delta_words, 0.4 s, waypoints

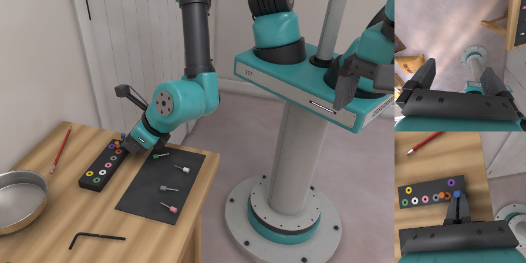R -155 511 607, -62 76 20, 31 0 95, 3. L 236 245 351, 0 100 0, -67 0 74, 94. Camera 538, 0 61 79, 100 0 0

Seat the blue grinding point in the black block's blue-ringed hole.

R right 7 down 7 near 2 close 3 L right 0
